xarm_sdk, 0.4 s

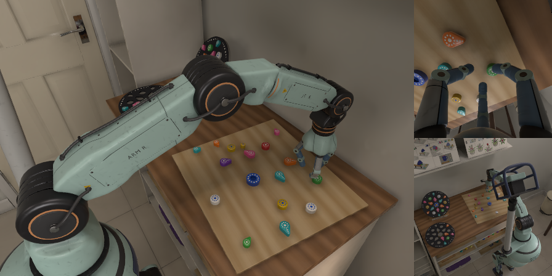R 631 -92 60, -1 0 -100, 33 -95 -1, 39, tips 0 -28 147, 24 14 146, -24 14 147. Base. Camera 67 -451 721, 37 66 -66, 85 -52 -5
arm.set_servo_cartesian([630.9, -92.3, 60.4, -179.6, 0.4, 19.1])
arm.set_gripper_position(236)
arm.move_thumb(0.0, -27.8, 146.7)
arm.move_index(24.1, 13.7, 146.3)
arm.move_middle(-24.0, 13.6, 146.8)
base.move(0.0, 0.0, 0.0)

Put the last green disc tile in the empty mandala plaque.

arm.set_servo_cartesian([641.7, -113.9, 47.2, -179.9, -0.2, 18.7])
arm.set_gripper_position(237)
arm.move_index(24.5, 13.8, 146.1)
arm.move_middle(-23.9, 13.6, 146.9)
base.move(-0.1, 0.1, 0.0)
